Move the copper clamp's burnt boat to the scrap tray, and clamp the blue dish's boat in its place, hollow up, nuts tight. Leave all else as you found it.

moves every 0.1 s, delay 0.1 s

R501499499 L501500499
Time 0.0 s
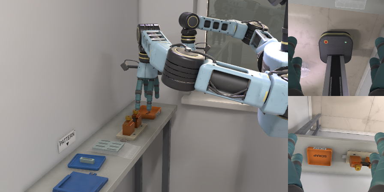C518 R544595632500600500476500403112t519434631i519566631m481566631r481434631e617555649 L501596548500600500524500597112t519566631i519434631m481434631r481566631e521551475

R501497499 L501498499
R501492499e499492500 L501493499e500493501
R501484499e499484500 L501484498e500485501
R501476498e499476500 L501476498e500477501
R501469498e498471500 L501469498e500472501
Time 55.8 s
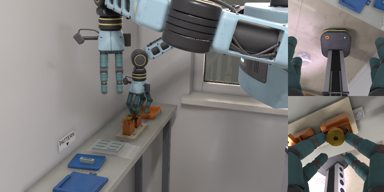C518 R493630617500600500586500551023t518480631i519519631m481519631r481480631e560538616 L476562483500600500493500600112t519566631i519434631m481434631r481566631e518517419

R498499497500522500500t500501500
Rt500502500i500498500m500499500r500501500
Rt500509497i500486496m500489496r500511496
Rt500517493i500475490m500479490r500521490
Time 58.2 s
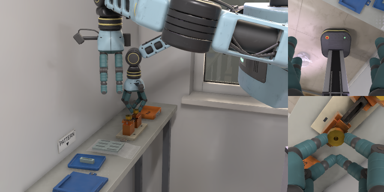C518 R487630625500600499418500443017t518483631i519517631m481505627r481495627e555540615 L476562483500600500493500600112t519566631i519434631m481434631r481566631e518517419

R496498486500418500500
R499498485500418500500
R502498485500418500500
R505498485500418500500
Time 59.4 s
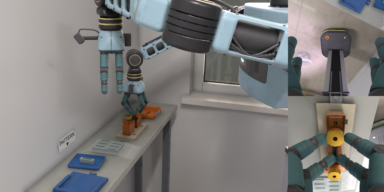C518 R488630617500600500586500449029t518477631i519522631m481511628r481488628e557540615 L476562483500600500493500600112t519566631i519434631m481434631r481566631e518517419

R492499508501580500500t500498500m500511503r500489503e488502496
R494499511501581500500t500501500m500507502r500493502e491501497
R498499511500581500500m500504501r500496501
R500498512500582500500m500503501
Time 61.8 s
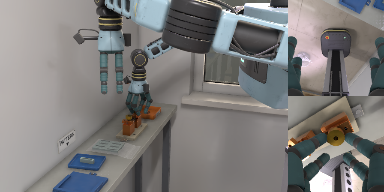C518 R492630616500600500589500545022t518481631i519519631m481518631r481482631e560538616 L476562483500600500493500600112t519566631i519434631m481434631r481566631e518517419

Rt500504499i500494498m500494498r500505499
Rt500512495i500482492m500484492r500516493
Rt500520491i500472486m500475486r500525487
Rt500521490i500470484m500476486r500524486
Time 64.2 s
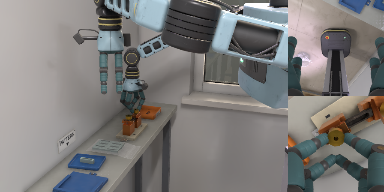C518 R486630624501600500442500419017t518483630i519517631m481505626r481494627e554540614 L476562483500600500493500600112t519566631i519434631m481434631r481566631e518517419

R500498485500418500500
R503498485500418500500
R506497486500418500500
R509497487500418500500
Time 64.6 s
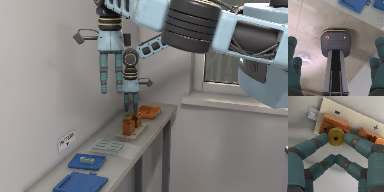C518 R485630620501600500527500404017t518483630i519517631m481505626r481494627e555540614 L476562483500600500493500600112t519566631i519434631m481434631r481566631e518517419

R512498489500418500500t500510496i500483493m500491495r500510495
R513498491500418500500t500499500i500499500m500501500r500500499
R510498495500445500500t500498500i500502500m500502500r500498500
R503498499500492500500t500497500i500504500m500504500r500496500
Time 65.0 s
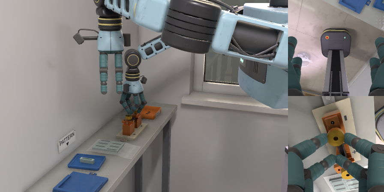C518 R488630616500600500592500460020t518481631i519518631m481506627r481493627e558540615 L476562483500600500493500600112t519566631i519434631m481434631r481566631e518517419

R496498502500538500500t500495500i500507500m500510502r500490502
R492499505500566500500t500494500i500505500m500513503r500488503e489500497
R492499507500577500500t500497500m500512503r500489503
R493499509500581500500m500509502r500492502
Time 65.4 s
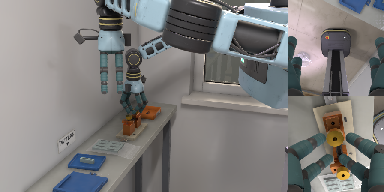C518 R487630618500600500566500425033t518475631i519524631m481518629r481482630e556540615 L476562483500600500493500600112t519566631i519434631m481434631r481566631e518517419

R496498511501582500500t500501500r500495501
R499499512500582500500m500504501
R502499512500582500500r500498501
R505499512500582500500
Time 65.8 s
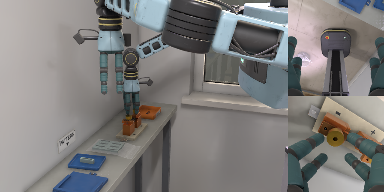C518 R486629622501600500483500401032t518476631i519524631m481523631r481477631e554540614 L476562483500600500493500600112t519566631i519434631m481434631r481566631e518517419

R507499511500582500500
R510499509500581500500
R512499507500581500500
R513498504500581500500
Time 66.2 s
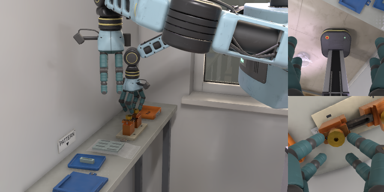C518 R488630625500600499419500442032t518476631i519524631m481524631r481476631e556540615 L476562483500600500493500600112t519566631i519434631m481434631r481566631e518517419

R514499502500582500500
R514499498500582500500
R513499496500582500500
R513499492500582500500
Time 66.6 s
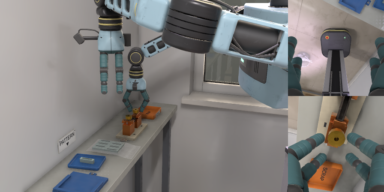C518 R492629625500600499404500527032t518476631i519524631m481524631r481476631e560539616 L476562483500600500493500600112t519566631i519434631m481434631r481566631e518517419

R511499491500582500500
R509499488500582500500
R506498487500582500500
R503498486500582500500
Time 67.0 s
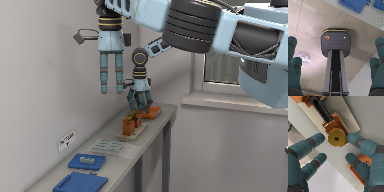C518 R495629623500600500461500592032t518476631i519524631m481524631r481476631e563538617 L476562483500600500493500600112t519566631i519434631m481434631r481566631e518517419

R501499486500582500500
R498499486500582500500
R495499488500582500500t500510500i500495500m500495500r500506500
R493499489500582500500e490502498
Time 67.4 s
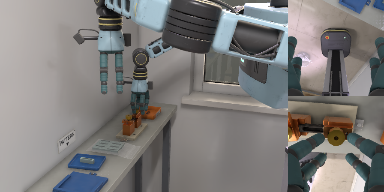C518 R494629619500600500547500588032t518476631i519524631m481524631r481476631e562538617 L476562483500600500493500600112t519566631i519434631m481434631r481566631e518517419

R493499492500569500500t500504500i500495500r500506500e490502498
R495499496500545500500t500499500i500495500m500495500r500506500e492500499
Ri500501500m500495500
R500499500t500501500i500499500m500498500r500501500
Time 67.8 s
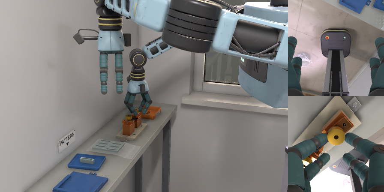C518 R492629616500600500593500536023t518480631i519519631m481517631r481484631e560538616 L476562483500600500493500600112t519566631i519434631m481434631r481566631e518517419

Rt500509497i500488496m500491496r500510495
Rt500516494i500478491m500482491r500520490
Rt500516494i500477490m500481491r500520490
R502499499501496500500t500517493i500476489m500486493r500514493
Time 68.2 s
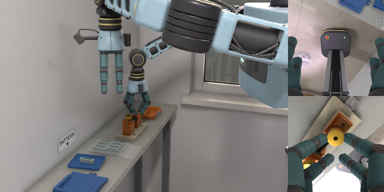C518 R492630616500600500594500534019t518482631i519517631m481507627r481495627e560538616 L476562483500600500493500600112t519566631i519434631m481434631r481566631e518517419

R505498501500475501500r500512494
R508498504500451501500
R510498506500432500500
R509498509500423500500t501518493i500473487m500485493r500515492
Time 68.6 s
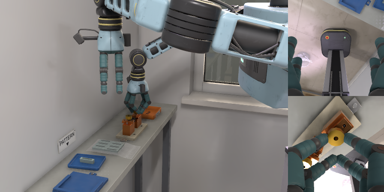C518 R493630617500600500573500568018t518483630i519517631m481507627r481496627e562538616 L476562483500600500493500600112t519566631i519434631m481434631r481566631e518517419

R507498511500420500500t501520492i500470485m500482491r500517490
R504499512500419501500t500521491i500469484m500481490r500518489
R501499512500419501500m500482489
R498499512500419501500m500482489
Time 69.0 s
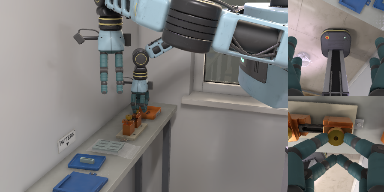C518 R495630621500600500506500600018t519483630i519517631m481506627r481496627e563537617 L476562483500600500493500600112t519566631i519434631m481434631r481566631e518517419

R496498511500419500500
R493498509500419500500
R491498507500418500500
R490499505500418501500
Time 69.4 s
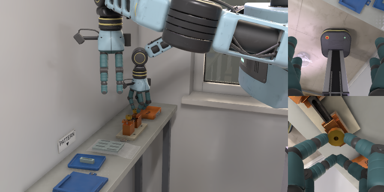C518 R493630625500600499420501559018t518483630i519517631m481506627r481496627e561538616 L476562483500600500493500600112t519566631i519434631m481434631r481566631e518517419

R489499502500418501500e486503497
R488499499500419501500
R488498496501418500500
R489498493501418500500
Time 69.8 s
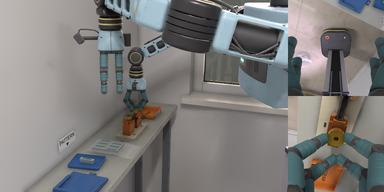C518 R490630626500600499401500486018t518483630i519517631m481506627r481496627e557539615 L476562483500600500493500600112t519566631i519434631m481434631r481566631e518517419

R491499491501418500500
R493499489500419500500
R495499487500419500500
R498499486500419500500
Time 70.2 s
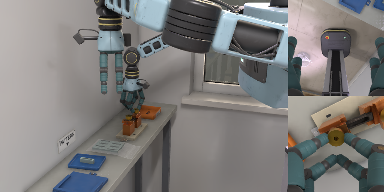C518 R486629623501600500459500409018t518483630i519517631m481506627r481496627e555540614 L476562483500600500493500600112t519566631i519434631m481434631r481566631e518517419

R501499485500419500500
R504499486500419500500
R507499486500419500500
R509499488500419500500t500516494i500476489m500486492r500514492e504495502
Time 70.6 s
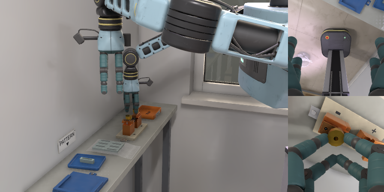C518 R486629619501600500534500406018t518483630i519517631m481506627r481496627e555541614 L476562483500600500493500600112t519566631i519434631m481434631r481566631e518517419

R511499490500419500500t500505498i500491497m500495498r500505498
R513499492500422500500t500499500i500501500m500501500r500499500
R511499495500440500500t500497500i500503500m500503500r500497500
R507499498500464500500t500496500i500505500m500505500r500495500
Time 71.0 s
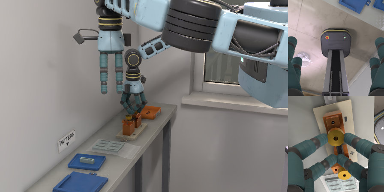C518 R489629616500600501594500466022t518481631i519519631m481508628r481494627e558539615 L476562483500600500493500600112t519566631i519434631m481434631r481566631e518517419

R503500503500491500500t500493500i500508500m500512502r500486502
R501500508500511500500t500493500i500505500m500513503r500485503
R501502511500519500500t501498500m500511503r500487503
R503504512500518500500t501503500i500498500m500505502r500494502
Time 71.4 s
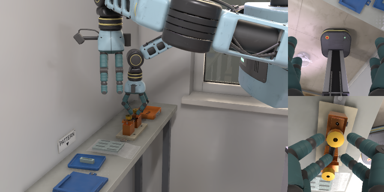C518 R490630618500600501598500478035t518474631i519525631m481519630r481482629e558539615 L476562483500600500493500600112t519566631i519434631m481434631r481566631e518517419

R503507509500512500500i500498500m500502501
R503509506t500502500m500501500
R502509504r500499500
R502507502t500504500i500495500m500495500r500504500
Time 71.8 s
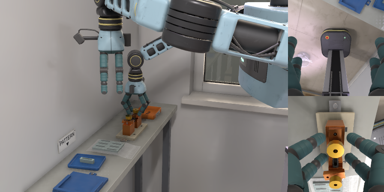C518 R490632621501600500594500466030t519477631i519523631m481523631r481478631e557540615 L476562483500600500493500600112t519566631i519434631m481434631r481566631e518517419

R502505501m500495500
R502503500t500504500i500495500r500504500
Rt500504500i500495500m500495500r500504500
Rt500504500i500495500r500504500
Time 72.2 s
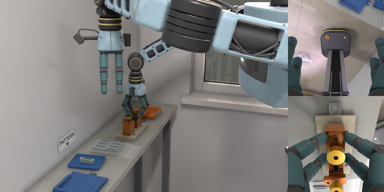C518 R490634621500600501594500465020t519482631i519518631m481517631r481482631e557540615 L476562483500600500493500600112t519566631i519434631m481434631r481566631e518517419

Rt500503499i500495499m500495499r500505499
Rt500510496i500484493m500484493r500516493
Rt500517492i500474486m500473486r500527486
Rt500519491i500471484m500471484r500529484
R502498499
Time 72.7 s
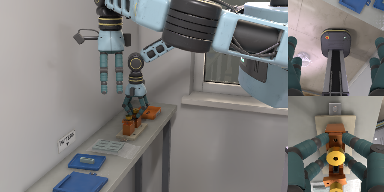C518 R490634621500600501594500466014t519484630i519515630m481515630r481484630e557540615 L476562483500600500493500600112t519566631i519434631m481434631r481566631e518517419

R502496499
R502493498500499501500
R502491498500497501500
R502489498500499501500
R502492498500504500500
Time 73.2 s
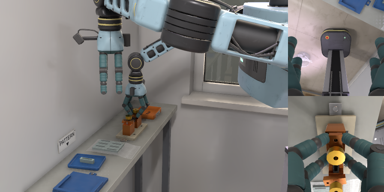C518 R491633621500600500594500467014t519485630i519515630m481515630r481485630e558539615 L476562483500600500493500600112t519566631i519434631m481434631r481566631e518517419

R502495499500521500500
R502497499500543500500
R502498498500562500500
R502498498500572500500
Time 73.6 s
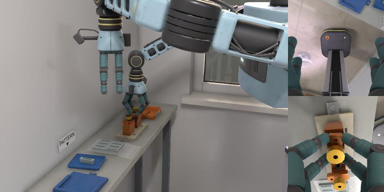C518 R491632621500600500583500444014t519485630i519515630m481514630r481485630e558539616 L476562483500600500493500600112t519566631i519434631m481434631r481566631e518517419

R501499498500568500500
R501499498500554500500
R501499498500540500500
R501499498500531500500
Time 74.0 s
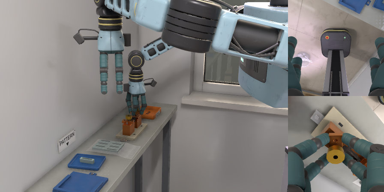C518 R491632621500600500523500403014t519485630i519515630m481514630r481485630e558540615 L476562483500600500493500600112t519566631i519434631m481434631r481566631e518517419

R501498498500528500500
R501498498500527500500
R501498499500523500500
R501499499500518500500
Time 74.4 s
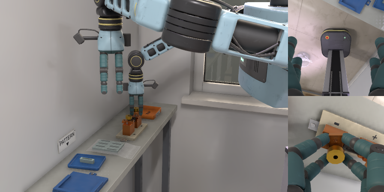C518 R491632621501600500496500400014t519485630i519515630m481514630r481485630e558540615 L476562483500600500493500600112t519566631i519434631m481434631r481566631e518517419

R501500499500512500500
R501501499
R501502499
R501503499
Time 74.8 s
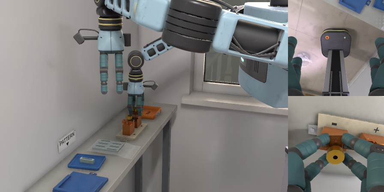C518 R491632621501600500482500402014t519485630i519515630m481514630r481485630e558540615 L476562483500600500493500600112t519566631i519434631m481434631r481566631e518517419

R501503499t500509497i500485494m500485494r500515494
R501503499t500499500i500499500m500499500r500499500
Rt500498500i500502500m500502500r500498500
Rt500496500i500504500m500504500r500496500
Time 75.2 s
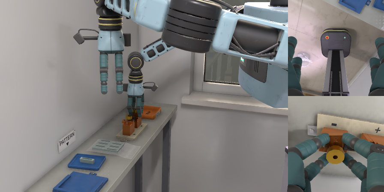C518 R491634621501600500482500402017t519483630i519516631m481516631r481482631e557541615 L476562483500600500493500600112t519566631i519434631m481434631r481566631e518517419

Rt500494500i500508500m500508500r500494500
Rt500493501i500508500m500508500r500494500
Rt500496501
hold
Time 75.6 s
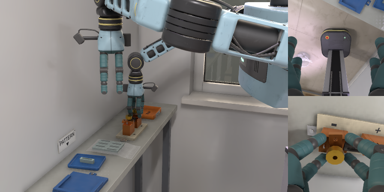C518 R491634621501600500482500402032t519476631i519524631m481524631r481476631e557541615 L476562483500600500493500600112t519566631i519434631m481434631r481566631e518517419

R501498499t500499500
R501492499
R501484499
R501473499500497500500
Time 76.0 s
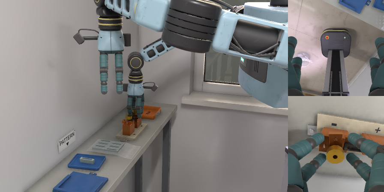C518 R491632621501600500482500402034t519475631i519525631m481525631r481476631e558540615 L476562483500600500493500600112t519566631i519434631m481434631r481566631e518517419

R502466498500492499500
R502468496500478497500
R501475494500464495500
R500485493501453493500
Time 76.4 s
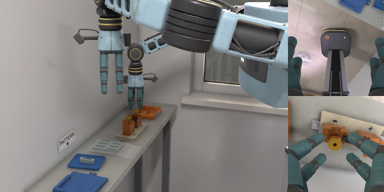C518 R491623620503600501501501400034t519475631i519525631m481525631r481476631e560538616 L476562483500600500493500600112t519566631i519434631m481434631r481566631e518517419

R498492492502448491500
R497495491505448487500
R495496489509449483500t500504500i500496500m500496500r500504500
R495495488516453479500
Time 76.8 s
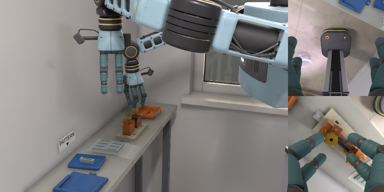C518 R490621618513599509554500416033t519476631i519525631m481524631r481476631e555539615 L476562483500600500493500600112t519566631i519434631m481434631r481566631e518517419

R495496487523457477500t500504500i500496500m500496500
R494496485531463476500i500496499m500495499r500504499e455512476
R494498485536468477500t500509498i500486496m500485496r500514496e453515471
R495503485537473480500t500504499i500494499m500494499r500505499
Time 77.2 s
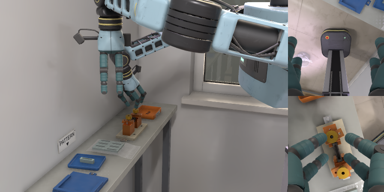C518 R488620614528583549587500451015t519484630i519515629m481514629r481486629e543544609 L476562483500600500493500600112t519566631i519434631m481434631r481566631e518517419

R497508487533479485500t500499500i500502501m500503501r500497501
R499508490523486491500t500496501
Rr500495502
hold
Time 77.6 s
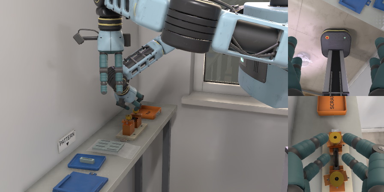C518 R487621612527565571594500465022t519481631i519519630m481519631r481481630e534548601 L476562483500600500493500600112t519566631i519434631m481434631r481566631e518517419

R501500499
hold
hold
R501510499
R501520499
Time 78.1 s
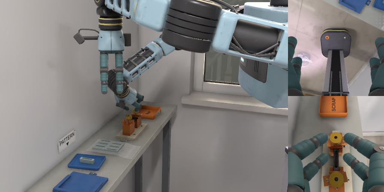C518 R487622612526564572594500465022t519481631i519519631m481520631r481480631e533549601 L476562483500600500493500600112t519566631i519434631m481434631r481566631e518517419

R501527499500500499500
R501526499
R501522499
R501517499t500504500i500496500m500496500r500505500
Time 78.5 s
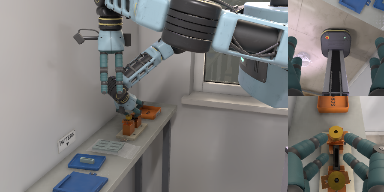C518 R487630612527564572594499465022t519481631i519519631m481520631r481480631e531553598 L476562483500600500493500600112t519566631i519434631m481434631r481566631e518517419

R501511499
R501506499t500504500m500496500r500505500
R501502499t500504500i500496500m500496500r500505500
Rt500504500i500496500m500496500r500505500
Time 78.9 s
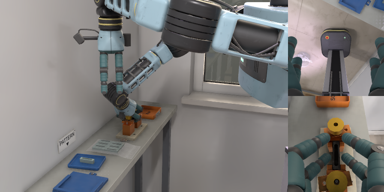C518 R487634612527564572594499465015t519485631i519516631m481516631r481485631e531555596 L476562483500600500493500600112t519566631i519434631m481434631r481566631e518517419

Rt500504500m500496500r500505500
Rt500504500i500496500m500498500r500501500
Rt500504501i500496501m500501500
Rt500504501
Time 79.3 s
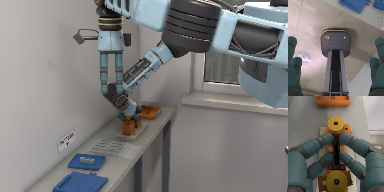C518 R487634612527564572594500465005t519490631i519511631m481514631r481487632e531555596 L476562483500600500493500600112t519566631i519434631m481434631r481566631e518517419

Rt500505500i500496500
Ri500495500
Rt500503498i500496498m500495498r500505498
Rt500506496i500489494m500488495r500513494
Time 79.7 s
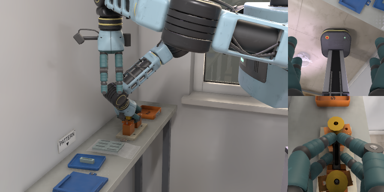C518 R487634612527564572594500465000t519494631i519508631m481514631r481488631e531555596 L476562483500600500493500600112t519566631i519434631m481434631r481566631e518517419

Rt500502499i500496498m500495499r500506498
R501497499m500496499
R501495499
R502493499
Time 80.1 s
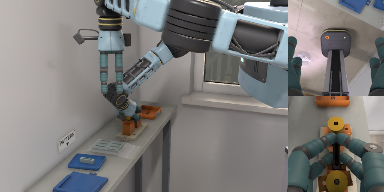C518 R487633612527564572594500465000t519494631i519507631m481514631r481488631e531554597 L476562483500600500493500600112t519566631i519434631m481434631r481566631e518517419

R502491499
R502489499
R501487499
R501485499
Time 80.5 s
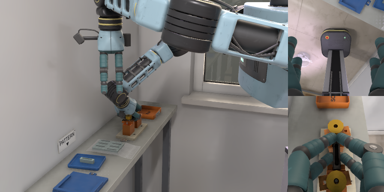C518 R487631612527564572594500465000t519494631i519507631m481514631r481489631e531553598 L476562483500600500493500600112t519566631i519434631m481434631r481566631e518517419

R501483499
R501479500
R501474500
R501471499
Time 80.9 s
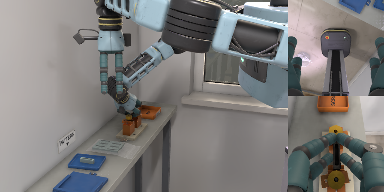C518 R487626612527564572594500465000t519494631i519507631m481514631r481489631e533550600 L476562483500600500493500600112t519566631i519434631m481434631r481566631e518517419

R502474499500500500500
R501482499
hold
hold
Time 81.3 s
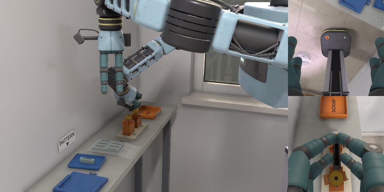C518 R487619612526565572594500466000t519494631i519507631m481514631r481489631e534548602 L476562483500600500493500600112t519566631i519434631m481434631r481566631e518517419

hold
hold
R504499507500496500500
R507499517500492500500
